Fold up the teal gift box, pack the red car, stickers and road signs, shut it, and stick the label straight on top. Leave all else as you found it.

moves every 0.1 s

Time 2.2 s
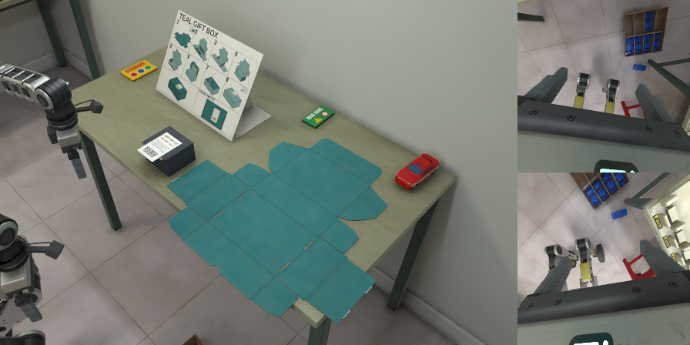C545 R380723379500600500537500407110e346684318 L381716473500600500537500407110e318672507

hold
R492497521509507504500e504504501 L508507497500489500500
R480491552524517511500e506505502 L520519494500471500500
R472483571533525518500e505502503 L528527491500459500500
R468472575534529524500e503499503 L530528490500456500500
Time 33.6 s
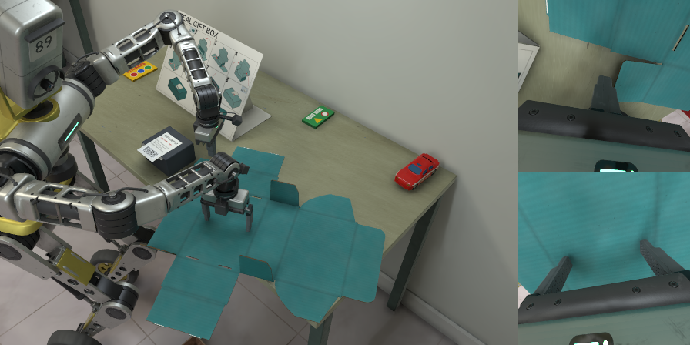C545 R477759455499600501595501469110e425690406 L462753518500600500470500405000e432677580

R500517501 L500510500
R499516500
R499517500 L501501500
hold
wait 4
L503500500
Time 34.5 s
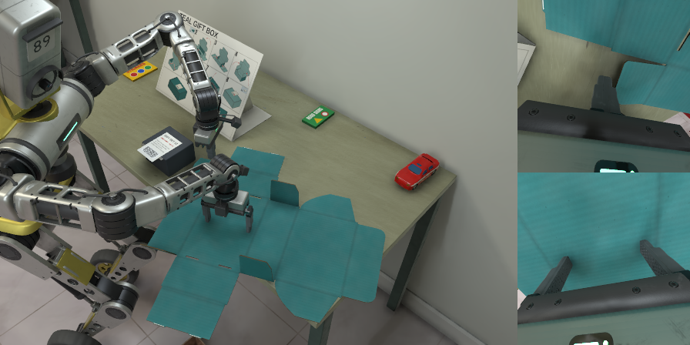C545 R477759455500600501595500469110e425691407 L462754518500600500470500405000e432678580

hold
L503501499
hold
hold
L500501497
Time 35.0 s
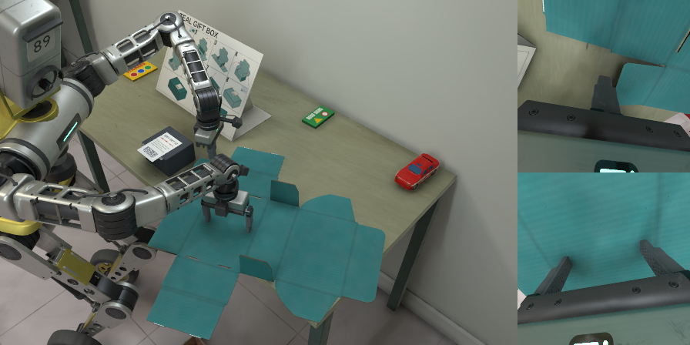C545 R477759455500600501595500469110e425691407 L462754518500600500470500405000e433678580

L499501493
L499501491
L500500492
L500495493
R499517500 L499490491
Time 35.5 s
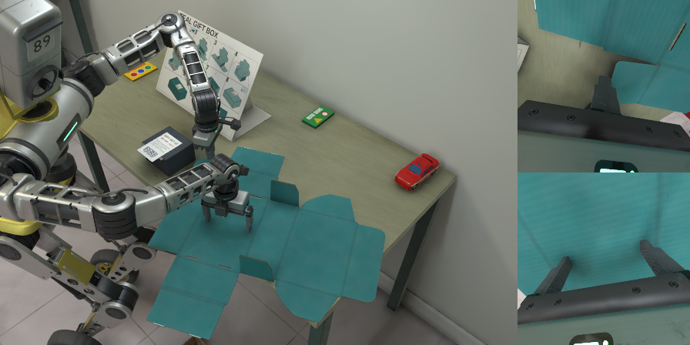C545 R477759455500600501595500469110e425691407 L461753515500600501470501405000e434678577

L498486488
L497484485
L496484481
L494484477498500501500e504488487
L494488473493500502500
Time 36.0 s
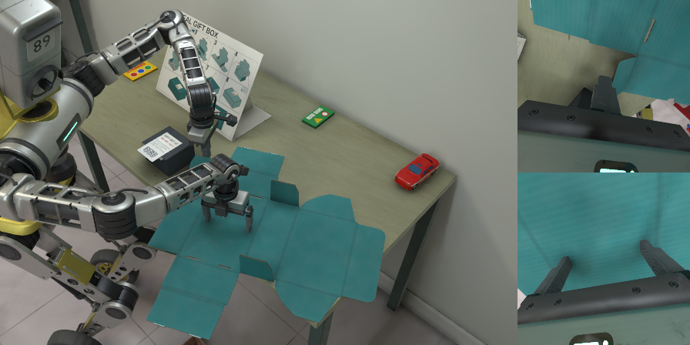C545 R477759455500600501595500469110e425691407 L459744508500600501470501405000e435673573

L493492472487500504500
L493498471482500506500
L492503470480500506500
L493508471482499506500
L493513472486500505500
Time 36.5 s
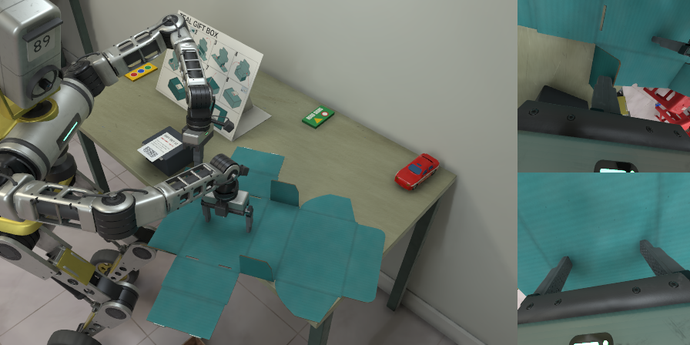C545 R477759455500600501595500469110e425691407 L454743492491595472471470409000e436679575

L494517475492500503500e507509492
L495520478
L496522482504500499500
L497523486509500497500
L499522491511500497500
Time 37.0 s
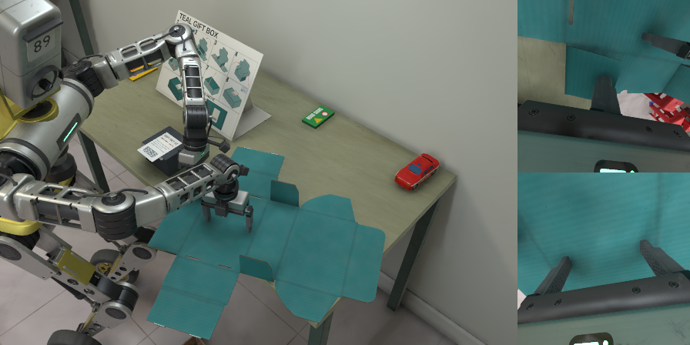C545 R477759455500600501595500469110e425691407 L451753481491595471471469409000e442681565

L500519494511500497500
L501512497507500498500
L501504499
hold
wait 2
L501499499
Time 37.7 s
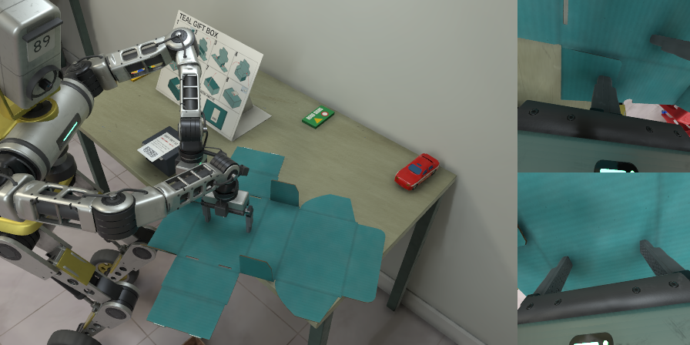C545 R477759455500600501595500469110e425691407 L450757480494598481470480407000e444680558

L501478499e496487503
L501455500e492477507
L503442504e489474511
L504445508e488478512
L504466506
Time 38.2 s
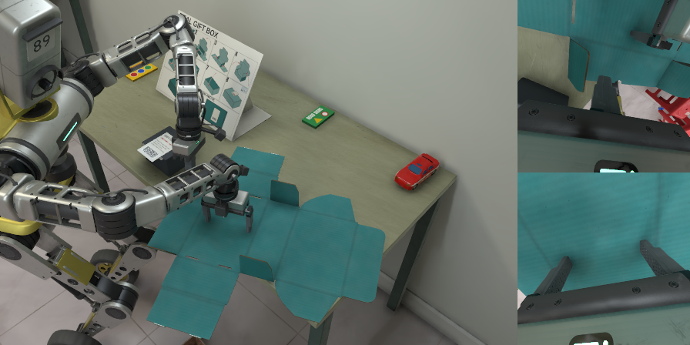C545 R477759455500600501595500469110e425691407 L451735481494598480470480407000e440670562

L502489502
hold
hold
hold
hold
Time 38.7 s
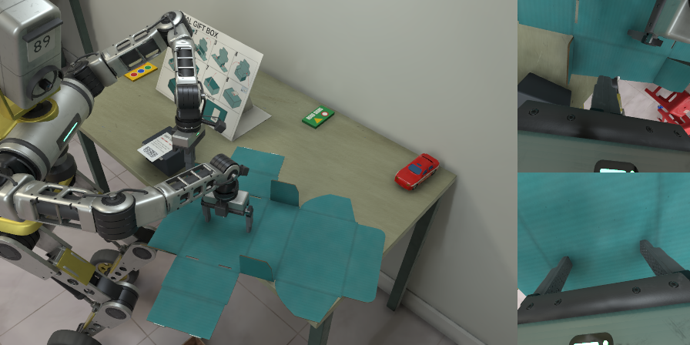C545 R477759455500600501595500469110e425691407 L451732482494598480470480407000e439669562

L502503500
hold
hold
hold
R499492500500500501460 L502502500500500500540
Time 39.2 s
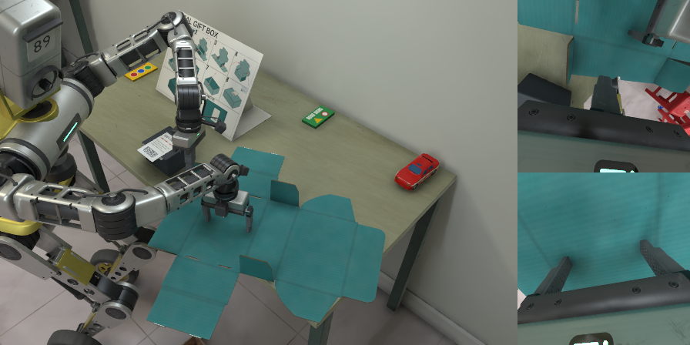C545 R477759455500600501595500469110e425691407 L451732482494598481470480407000e439669562

R499467499500500501460e497479497 L503502499500503500540
R499445498500503499460 L510500496501519498540
R493441494500507499500 L517500492503537495540
R481455482500519500500 L523502490504546494540e511507474
R469469470500531501500 L524502489504548494530e509505473
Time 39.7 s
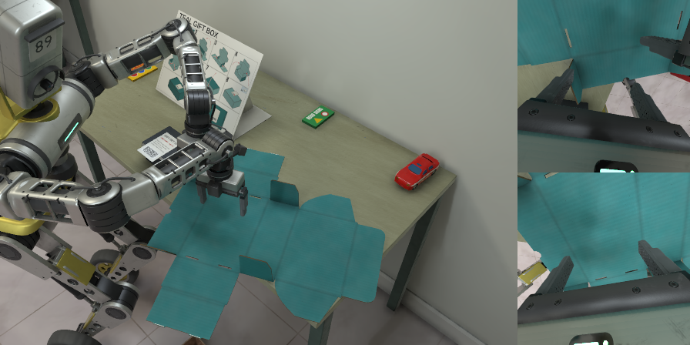C545 R474736451500600500590500457089e421679401 L458733479492599487432485428092e442672555

R461480463500538501460 L524501489503548494500e508506473
R458487461500541501460 L524503489503548494500e507508474
R456492461500543501460 L525504488503547494500e506508473
R456495462500543501470 L525507485503546494500e505508471
R455500463500543501500 L526519477502538494500
